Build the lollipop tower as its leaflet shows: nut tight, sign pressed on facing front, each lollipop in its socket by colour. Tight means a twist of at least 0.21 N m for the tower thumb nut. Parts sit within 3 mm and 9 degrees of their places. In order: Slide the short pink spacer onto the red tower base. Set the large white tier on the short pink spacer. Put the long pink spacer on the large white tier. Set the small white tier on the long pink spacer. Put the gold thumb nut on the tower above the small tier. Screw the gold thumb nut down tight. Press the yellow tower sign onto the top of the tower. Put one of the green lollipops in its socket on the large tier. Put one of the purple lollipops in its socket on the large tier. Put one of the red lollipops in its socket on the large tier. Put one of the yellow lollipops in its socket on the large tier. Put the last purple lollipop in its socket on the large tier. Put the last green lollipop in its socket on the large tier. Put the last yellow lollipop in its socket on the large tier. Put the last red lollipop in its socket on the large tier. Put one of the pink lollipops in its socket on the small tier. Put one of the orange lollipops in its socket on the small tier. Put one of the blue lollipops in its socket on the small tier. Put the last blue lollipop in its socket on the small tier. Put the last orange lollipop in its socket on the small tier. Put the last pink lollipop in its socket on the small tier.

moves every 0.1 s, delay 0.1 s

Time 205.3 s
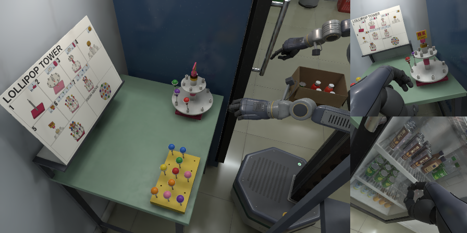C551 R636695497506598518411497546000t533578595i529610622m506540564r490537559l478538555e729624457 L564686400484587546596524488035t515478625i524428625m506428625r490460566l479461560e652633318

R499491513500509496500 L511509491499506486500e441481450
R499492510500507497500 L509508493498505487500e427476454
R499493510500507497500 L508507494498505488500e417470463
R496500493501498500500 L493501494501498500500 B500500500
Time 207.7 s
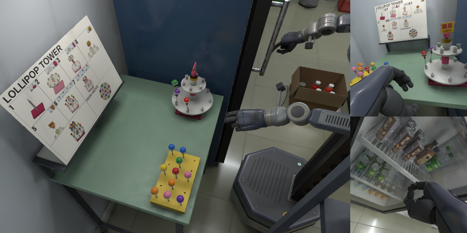C551 R636692500511598517415500553000t533578595i529610622m506540564r490537559l478538555e727628456 L555688395467581548594530515035t515478625i524428625m506428625r490460566l479461560e657637328

L485483505506509512500e503503509
L491486505505512510500e502503510
L497493505503515506500e504505511
L503502503501516501500e503505512
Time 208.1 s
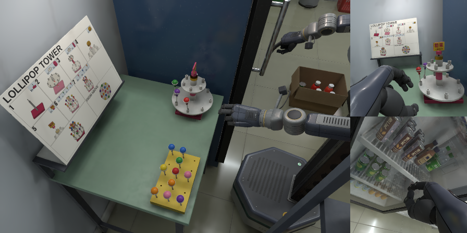C551 R636692500511598517415500553000t533578595i529610622m506540564r490537559l478538555e727628456 L551683398466573560591542501035t515478625i524428625m506428625r490460566l479461560e658639332

L508508499498515497500e503505512
L514518493496514492500e503504511
L517524489495512488500e501504509
L518525486493510486500e500503508
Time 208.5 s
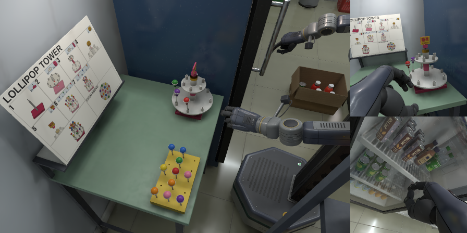C551 R636692500511598517415500553000t533578595i529610622m506540564r490537559l478538555e727628456 L557690396487578561593532479035t515478625i524428625m506428625r490460566l479461560e659641336

L517523483493507486500e500503507
L514519484494504488500e501502505
L510513488495502491500e500502503
L506507493e500501501
